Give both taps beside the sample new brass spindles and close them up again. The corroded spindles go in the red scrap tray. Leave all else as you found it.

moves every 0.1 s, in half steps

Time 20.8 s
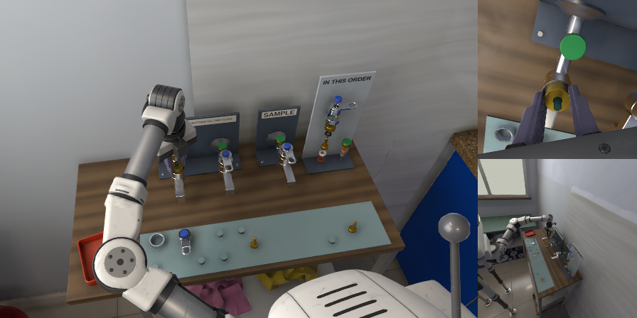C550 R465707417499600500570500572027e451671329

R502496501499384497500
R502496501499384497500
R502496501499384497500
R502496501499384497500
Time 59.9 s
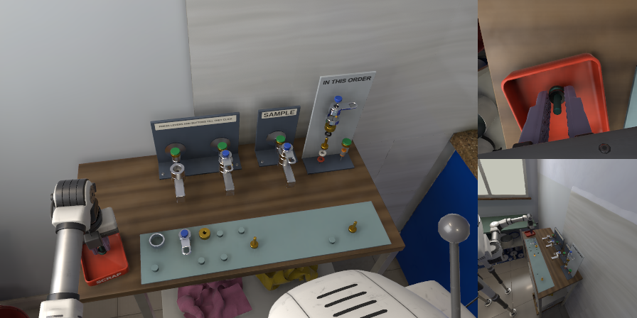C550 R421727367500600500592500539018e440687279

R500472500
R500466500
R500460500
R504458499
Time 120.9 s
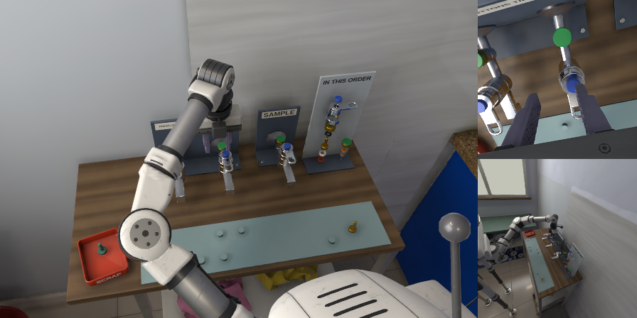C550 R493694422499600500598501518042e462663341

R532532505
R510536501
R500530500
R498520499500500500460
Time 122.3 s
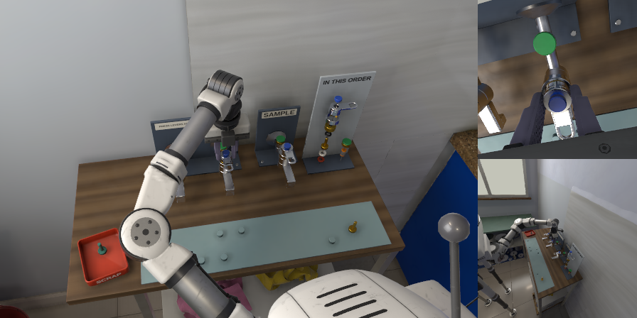C550 R497701423500600499598500519030e461667342

R502470501
R503466497
R516476480e501480485
R528492461
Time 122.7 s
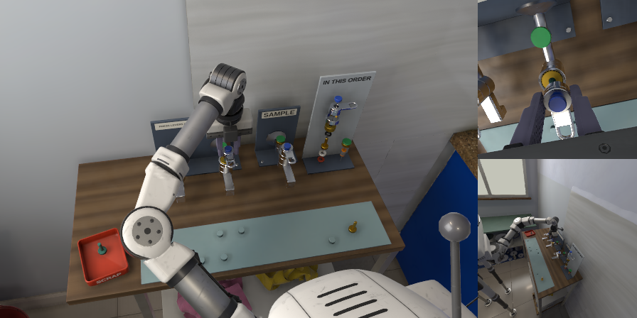C550 R499696420500600500598500519030e462664341

R542510441
R553526428
R555540422
R555546422
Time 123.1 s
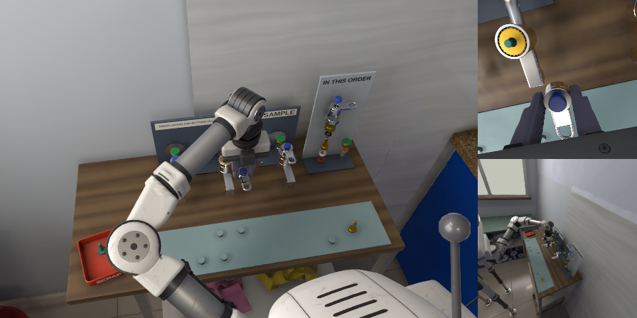C550 R510702405500600500598500519030e457663334

R554552424
R553558428
R548566436e479540495
R539568444e480548503
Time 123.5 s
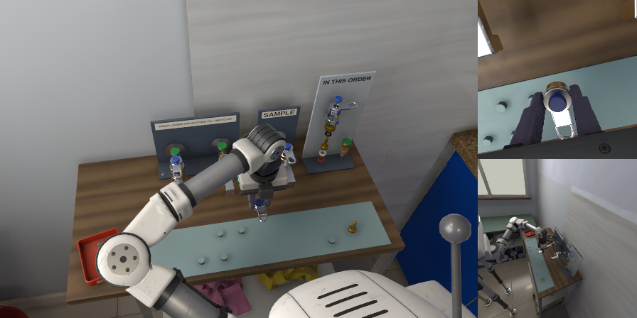C550 R520715391500600500598500519030e453667330

R528566461
R517558476
R508544490
R503530497
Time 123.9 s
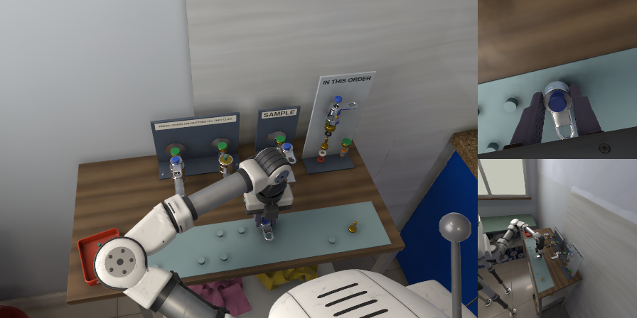C550 R523726387500600500598500519030e451674331

R500518500
R500512500
R500508500
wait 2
R500506500500500500510
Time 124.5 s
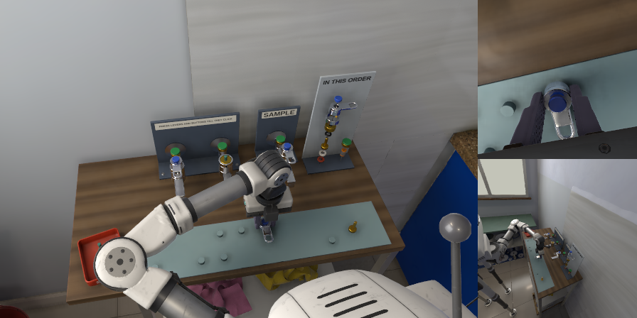C550 R523728387500600500598500519030e450675331

R500506500500500500509
hold
hold
hold
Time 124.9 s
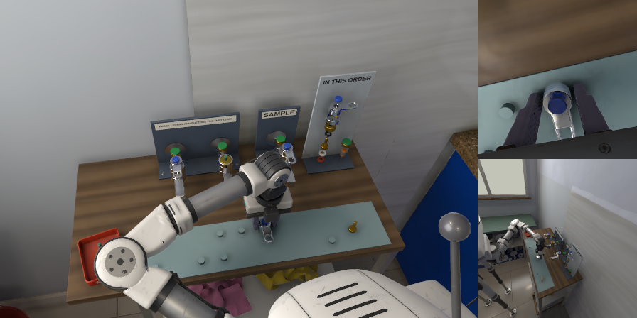C550 R523729387500600500598500519039e450675331

hold
R500494500
R500484500
R499472502
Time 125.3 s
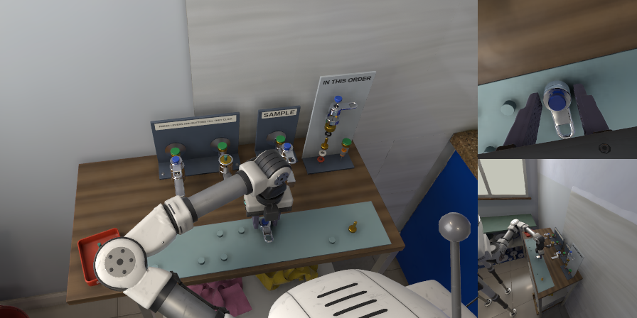C550 R523726387500600500598500519039e450675331

R499462502
R492448510500500500509
R480434527
R464428547
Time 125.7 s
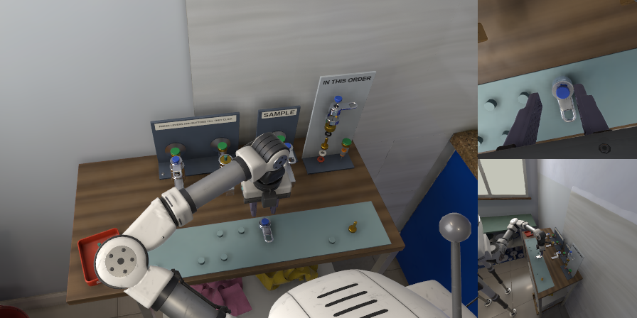C550 R520715391500600500598500519039e452671331

R451434566
R444444576
R439452582
R438458584
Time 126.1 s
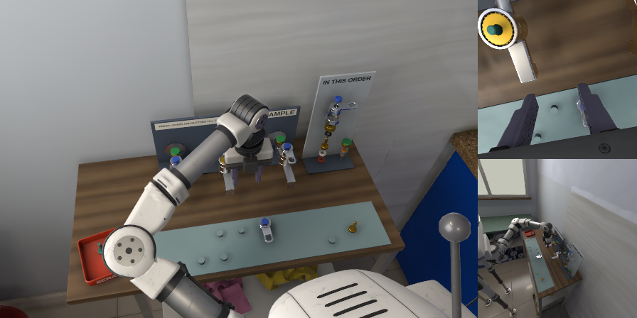C550 R509703406501600499598500519048e455669335

R436464586e527488533
R443478577
R452494564
R470512543
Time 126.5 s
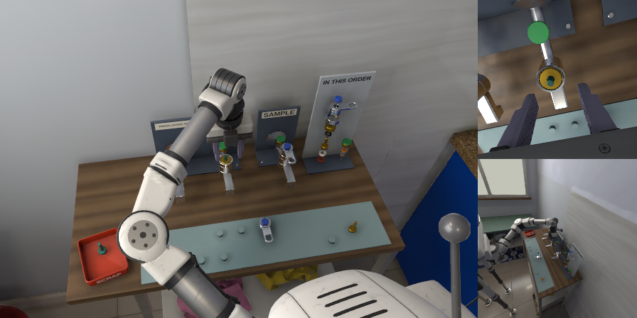C550 R498699421501600499598500519048e460668342

R486532521
R496538505
R500532500
R500520500502500501460
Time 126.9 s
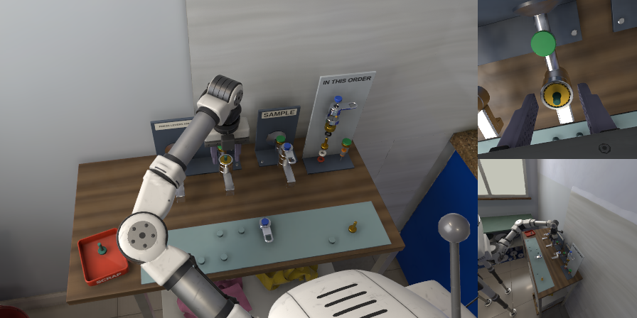C550 R497706422500600500598500519048e459671343

R500510500502500501460
R500504500500500500460
R501502498500500500462
hold
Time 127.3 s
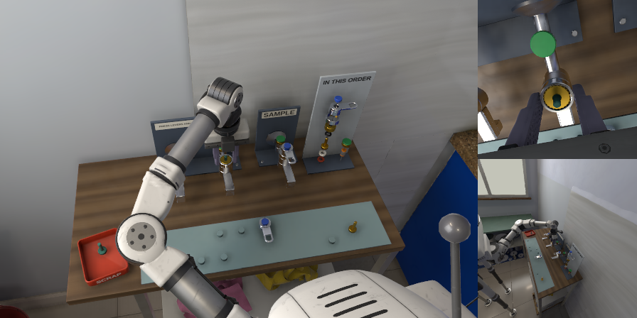C550 R497706422500600500598500519037e459671342

R500502500
hold
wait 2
R500488500
R500474500
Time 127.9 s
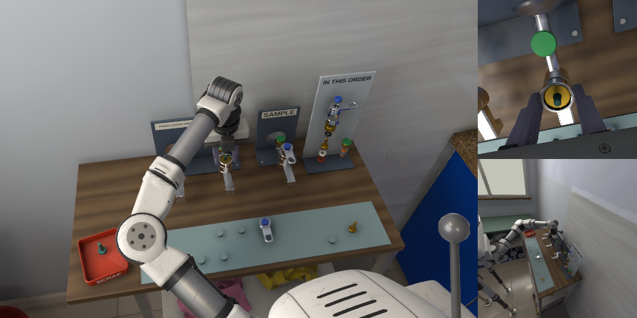C550 R497705422500600500598500519037e459671342

R502456501
R499452497
R489466477
R479488452
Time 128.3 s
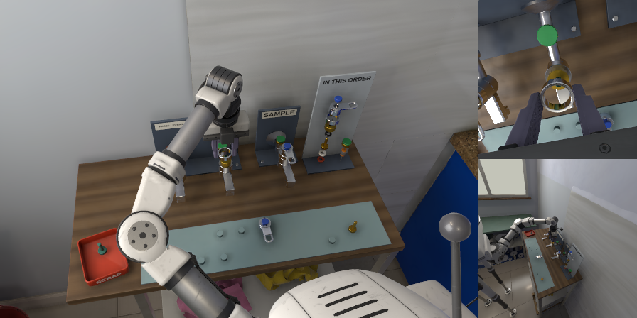C550 R496697419500600500598500519037e460667341

R467510425
R462526410
R459538405
R461544406
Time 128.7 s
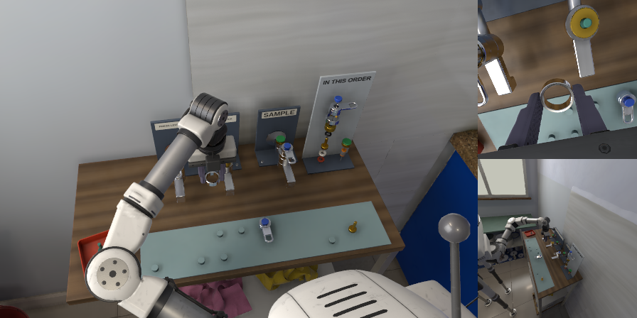C550 R488703401500600501598500519037e449670325

R462550408e457532404
R464556411e466532405
R467564418e472532410
R472568429e483514409
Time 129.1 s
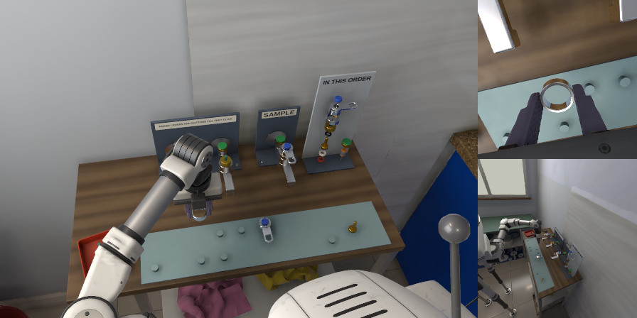C550 R480715384500600500598500519037e442677305

R479566450e491506429
R487558470
R494546487
R498532495
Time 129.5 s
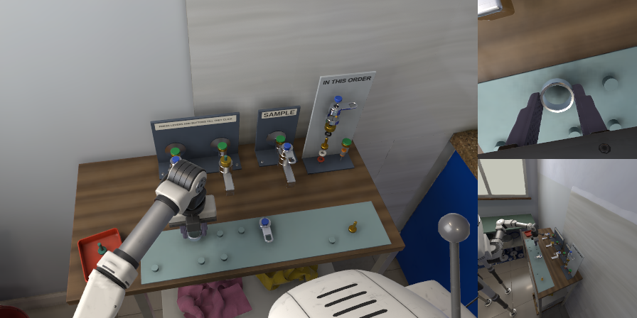C550 R477727378500600500598500519037e440680295

R500520500
R502512501
R500508500
R500506500
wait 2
R499506502500500500510
R500506500500500500509
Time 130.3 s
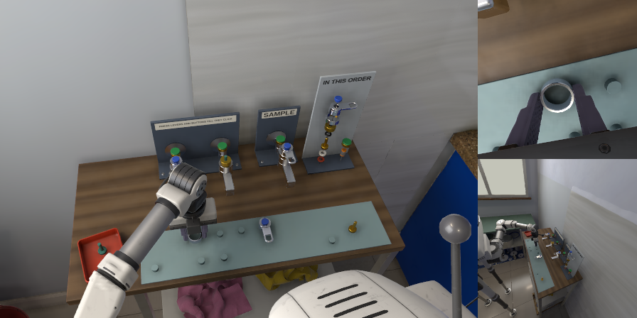C550 R478728378500600500598500519037e440681295

hold
hold
hold
hold
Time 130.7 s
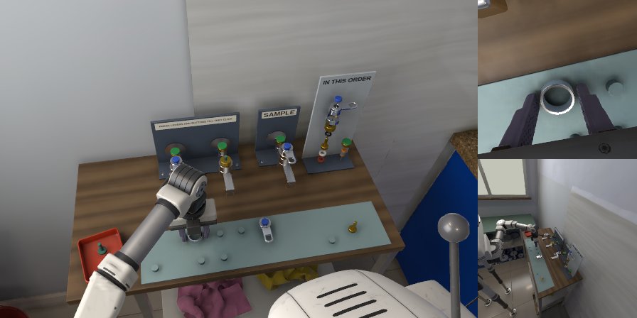C550 R478729378500600500598500518046e440682295

R500490500
R499474502
R503454510500504500500
R508436524500512500500
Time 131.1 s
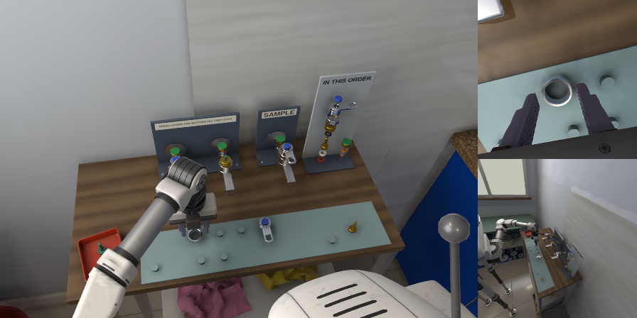C550 R478722379500600500599500516046e440680296

R516430544500518500500
R527434562500520500500
R532442577500520500491
R534448584500520500500
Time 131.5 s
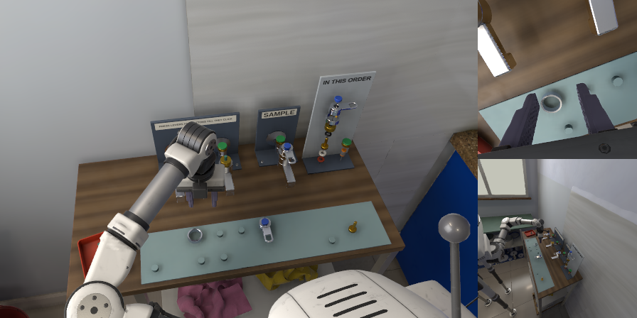C550 R484709393500600500600500502046e444673310

R535454587500520500500
R537460587502520501500
R538466590502520501500
R536470589502520501500
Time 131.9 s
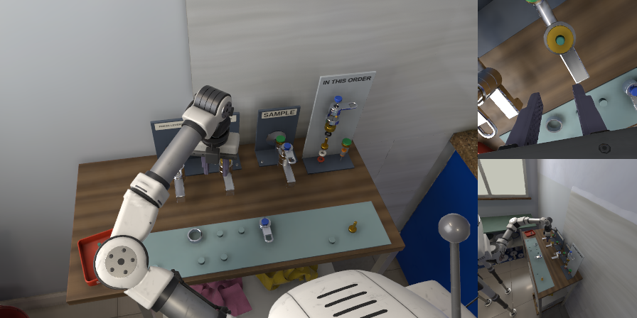C550 R492700411501600500599499488037e452669330

R533482580502520501500
R527496562502520501500
R517512542502516501500
R506526519
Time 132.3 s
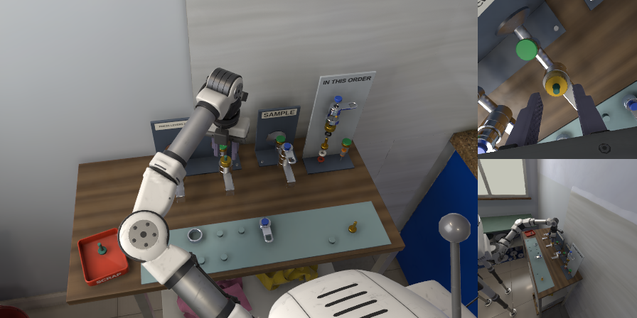C550 R497700422500600500597500475037e460669343

R501532504e494508498
R499528497
R501520498500500500500
R500510500500502500500
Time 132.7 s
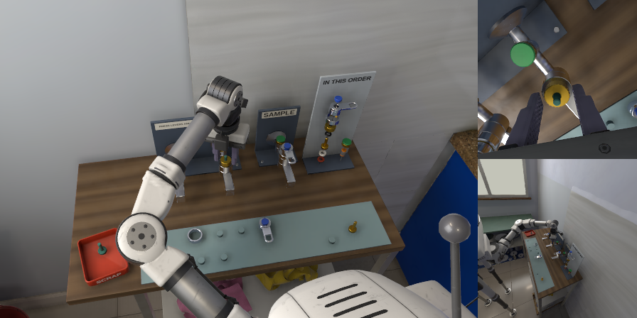C550 R497706422500600500597500475037e459671342

R500504500500504500500
R500502500500504500500
R500502500500504500500
R502502501500504500500
